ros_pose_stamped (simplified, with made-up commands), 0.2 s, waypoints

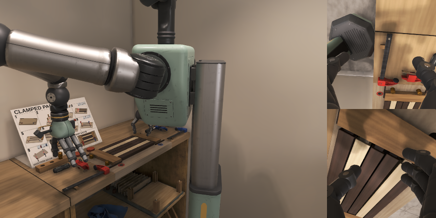R 290 -446 924, 7 7 -100, -98 -16 -8, 63, tips 0 -42 145, 23 39 147, 0 39 147, -23 39 146. L 407 150 1023, 0 1 -100, 91 -41 0, 99, tips 0 59 145, 23 -102 129, 0 -58 146, -23 -102 129. Base. Camera -119 852 1413, 20 -95 -24, -98 -21 1
right_pose: {position: {x: 0.2895, y: -0.4457, z: 0.9240}, orientation: {x: -0.762, y: 0.646, z: -0.003, w: 0.048}}
right_gripper: {position: 0.0627}
right_thumb: {thumb_x: 0.0000, thumb_y: -0.0415, thumb_z: 0.1447}
right_index: {index_x: 0.0230, index_y: 0.0394, index_z: 0.1466}
right_middle: {middle_x: 0.0000, middle_y: 0.0388, middle_z: 0.1466}
right_ring: {ring_x: -0.0230, ring_y: 0.0391, ring_z: 0.1465}
left_pose: {position: {x: 0.4074, y: 0.1497, z: 1.0229}, orientation: {x: -0.839, y: -0.544, z: -0.002, w: 0.003}}
left_gripper: {position: 0.0989}
left_thumb: {thumb_x: 0.0000, thumb_y: 0.0590, thumb_z: 0.1452}
left_index: {index_x: 0.0230, index_y: -0.1022, index_z: 0.1293}
left_middle: {middle_x: 0.0000, middle_y: -0.0577, middle_z: 0.1465}
left_ring: {ring_x: -0.0230, ring_y: -0.1024, ring_z: 0.1291}
base: {forward: 0.0000, left: 0.0000, turn_left: 0.000}

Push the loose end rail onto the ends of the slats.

right_pose: {position: {x: 0.2945, y: -0.4327, z: 0.9231}, orientation: {x: -0.649, y: 0.760, z: 0.000, w: 0.022}}
right_gripper: {position: 0.0623}
right_thumb: {thumb_x: 0.0000, thumb_y: -0.0419, thumb_z: 0.1447}
right_index: {index_x: 0.0230, index_y: 0.0391, index_z: 0.1471}
right_middle: {middle_x: 0.0000, middle_y: 0.0393, middle_z: 0.1467}
right_ring: {ring_x: -0.0230, ring_y: 0.0392, ring_z: 0.1465}
left_pose: {position: {x: 0.4073, y: 0.1496, z: 1.0228}, orientation: {x: -0.839, y: -0.544, z: -0.002, w: 0.003}}
left_gripper: {position: 0.0996}
left_thumb: {thumb_x: 0.0000, thumb_y: 0.0594, thumb_z: 0.1451}
left_index: {index_x: 0.0230, index_y: -0.1020, index_z: 0.1290}
left_middle: {middle_x: 0.0000, middle_y: -0.0577, middle_z: 0.1464}
left_ring: {ring_x: -0.0230, ring_y: -0.1020, ring_z: 0.1292}
base: {forward: 0.0001, left: -0.0001, turn_left: 0.000}
